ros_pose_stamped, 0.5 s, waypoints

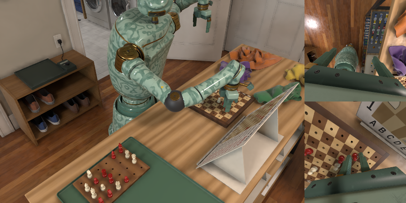R 601 -114 819, 0 0 -100, 51 -86 0, 24. L 263 428 946, 0 0 -100, 89 -46 1, 110. Base. Camera 742 -1084 1630, -38 67 -64, 88 47 -3
right_pose: {position: {x: 0.6009, y: -0.1142, z: 0.8190}, orientation: {x: 0.965, y: 0.262, z: 0.001, w: 0.001}}
right_gripper: {position: 0.0244}
left_pose: {position: {x: 0.2631, y: 0.4282, z: 0.9463}, orientation: {x: 0.856, y: 0.517, z: 0.001, w: 0.002}}
left_gripper: {position: 0.1100}
base: {forward: 0.0000, left: 0.0000, turn_left: 0.000}

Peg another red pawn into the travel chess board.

right_pose: {position: {x: 0.5860, y: -0.1393, z: 0.8490}, orientation: {x: 0.966, y: 0.259, z: -0.001, w: 0.000}}
left_pose: {position: {x: 0.2625, y: 0.4289, z: 0.9469}, orientation: {x: 0.859, y: 0.512, z: 0.002, w: 0.000}}
base: {forward: 0.0003, left: 0.0000, turn_left: 0.000}
